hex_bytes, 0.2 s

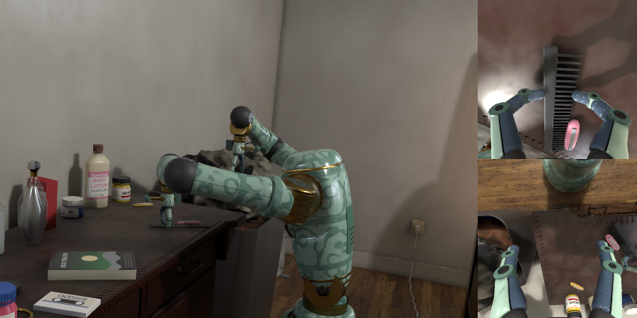R 21 321 1691, 0 100 0, -33 0 -94, 83, tips 0 -50 96, 0 49 97. L -165 454 1516, -2 100 -1, -36 0 93, 26, tips 0 20 85, 0 -17 85. Camera 457, 1 16 99, 100 -9 0

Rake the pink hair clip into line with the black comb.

80080080080080080000080080080080080080081D8D17FF7FA7FE992DD2800800800800800800
